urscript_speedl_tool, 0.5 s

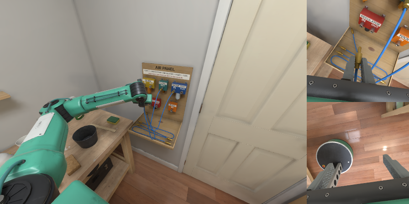R 536 363 4, 0 100 0, 90 0 -43, 110. L -57 370 577, 7 76 65, 100 -1 -10, 14. Base. Head 26 32. Camera 668, 0 52 85, 100 0 0

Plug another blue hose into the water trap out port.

speedl(in_tool([0.001, 0.001, 0.001, 0.00, 0.00, 0.00]), a=5) # right
rq_move(0) # right
speedl(in_tool([0.054, 0.214, -0.048, -0.29, -0.01, 0.33]), a=5) # left
rq_move(254) # left
set_base([0.000, 0.000, 0.000])
set_head([0.00, 0.00])
